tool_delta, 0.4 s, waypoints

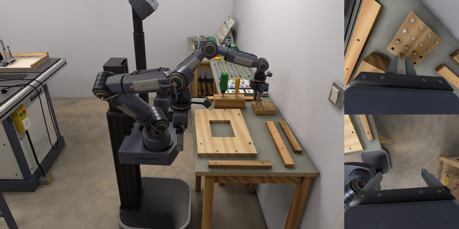R 22 538 782, 0 100 0, -10 0 -100, 110. L 505 737 1466, 0 100 0, 48 0 -88, 20. Base. Camera 810, -1 49 87, 100 2 0

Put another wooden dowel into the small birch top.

R500500500 L505496500500500500500
